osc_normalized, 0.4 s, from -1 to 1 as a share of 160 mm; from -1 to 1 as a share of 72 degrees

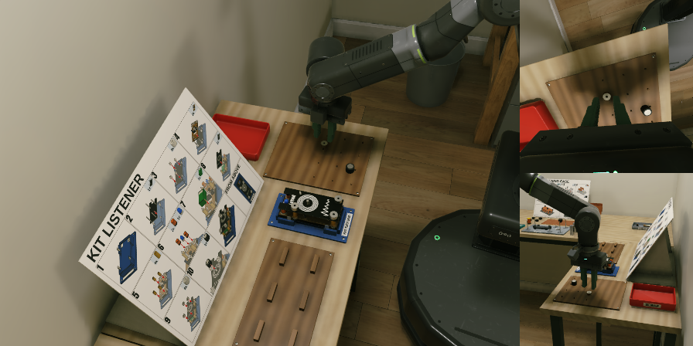R 146 -524 44, 0 0 -100, 7 100 0, 24. Camera 978 -239 995, -55 -31 -78, -41 91 -8

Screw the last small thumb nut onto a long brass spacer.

[-0.002, 0.007, -0.048, 0.000, 0.000, 0.000, 0.56]
